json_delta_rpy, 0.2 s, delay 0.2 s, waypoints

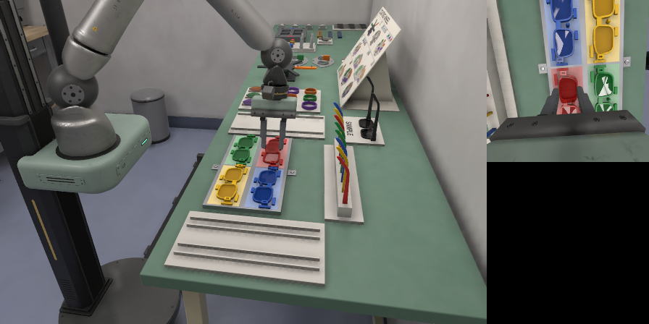R 527 63 54, -1 -21 -98, -100 -1 1, 34. Camera 622 -803 522, -17 84 -51, 98 18 -3

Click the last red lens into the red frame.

{"arm": {"position": {"x": -1.3, "y": 1.3, "z": -19.3}, "rotation": {"roll": -0.5, "pitch": 0.1, "yaw": -2.0}, "grip": 0.29}}
